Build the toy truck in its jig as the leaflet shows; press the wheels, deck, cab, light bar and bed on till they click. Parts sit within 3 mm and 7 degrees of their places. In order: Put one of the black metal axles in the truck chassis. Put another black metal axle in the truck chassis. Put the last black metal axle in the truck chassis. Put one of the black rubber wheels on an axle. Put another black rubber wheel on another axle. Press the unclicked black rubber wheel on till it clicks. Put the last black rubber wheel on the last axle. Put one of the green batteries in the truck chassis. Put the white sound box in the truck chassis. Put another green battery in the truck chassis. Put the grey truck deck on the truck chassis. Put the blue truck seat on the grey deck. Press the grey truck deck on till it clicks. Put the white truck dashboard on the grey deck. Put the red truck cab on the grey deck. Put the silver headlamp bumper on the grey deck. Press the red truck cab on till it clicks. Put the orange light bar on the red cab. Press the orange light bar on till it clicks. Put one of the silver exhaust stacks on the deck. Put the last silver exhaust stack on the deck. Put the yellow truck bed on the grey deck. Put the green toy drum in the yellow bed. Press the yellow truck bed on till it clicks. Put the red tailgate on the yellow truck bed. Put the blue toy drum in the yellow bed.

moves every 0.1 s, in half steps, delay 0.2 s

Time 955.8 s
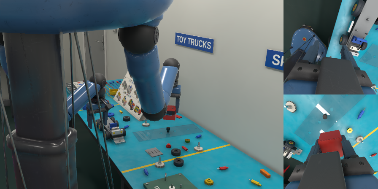C518 R533628586503600505598498480057e510596510 L444642570495599512585498553065e402609502

R396506510498476501500 L402514462493468495500
R396506506496476502500 L409510458493468495500
R397508503496476502500 L421508454493472495500
R400508499498476501500 L447504465495480496500
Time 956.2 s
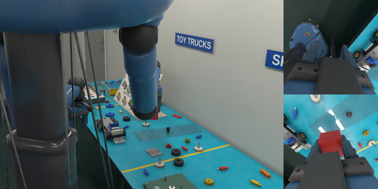C518 R507630590501600502600499501057e499596512 L419646562498600503567499574065e391611488

R399508493498476501500 L478502485497490499500
R399508489496476502500 L496500497
R399508486496476502500
R401510485498478501500
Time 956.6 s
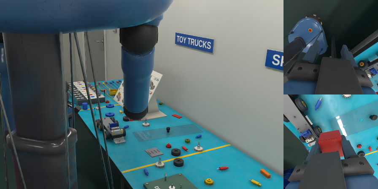C518 R487631589501600501598499517057e492596512 L409647556500600500558500582065e390611482

R403514484500480500500
R415514485501482502500
R433510488501486502500
R457506491501492502500
